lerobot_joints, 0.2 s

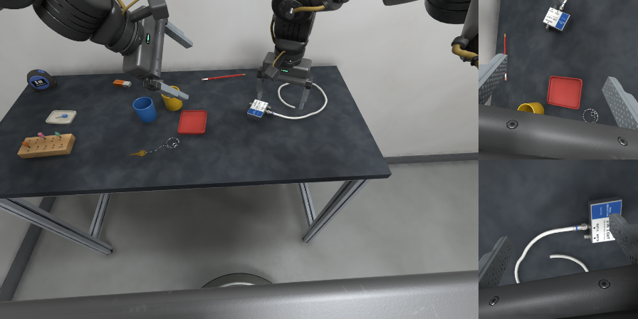R joints 112 8 -127 75 -63 30 -1, 617 -150 911, -1 0 -100, 39 92 0, 110. L joints 97 36 -74 111 -68 -1 -117, 567 90 1050, 36 -55 -75, -87 11 -49, 110. Torso joints 659. Camera 122 -4 1343, 57 -3 -82, -6 -100 0
{"right_j1.pos": 111.6, "right_j2.pos": 8.3, "right_j3.pos": -127.3, "right_j4.pos": 74.6, "right_j5.pos": -62.7, "right_j6.pos": 29.6, "right_j7.pos": -0.8, "right_grip.pos": 100, "left_j1.pos": 97.0, "left_j2.pos": 35.8, "left_j3.pos": -73.6, "left_j4.pos": 110.9, "left_j5.pos": -68.3, "left_j6.pos": -1.3, "left_j7.pos": -117.4, "left_grip.pos": 100, "t1.pos": 658.8}

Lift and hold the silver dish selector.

{"right_j1.pos": 110.1, "right_j2.pos": 4.3, "right_j3.pos": -129.0, "right_j4.pos": 67.5, "right_j5.pos": -62.1, "right_j6.pos": 32.0, "right_j7.pos": -25.8, "right_grip.pos": 100, "left_j1.pos": 97.0, "left_j2.pos": 35.8, "left_j3.pos": -73.5, "left_j4.pos": 110.9, "left_j5.pos": -68.4, "left_j6.pos": -1.2, "left_j7.pos": -117.4, "left_grip.pos": 100, "t1.pos": 657.6}
